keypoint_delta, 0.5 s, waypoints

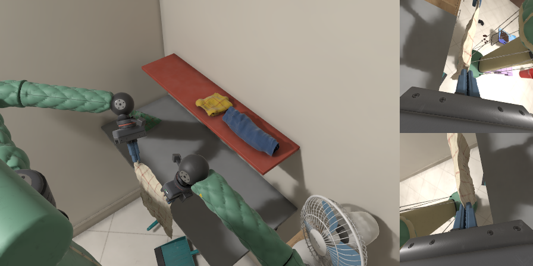R -97 899 552, -39 92 9, 76 26 59, 2. L -238 900 728, 22 76 -62, -78 -24 -58, 2. Base. Camera 1164, 0 72 69, 100 0 0

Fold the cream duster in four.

R495564495494497497487496491 L494564495493497496492499495 B500500500
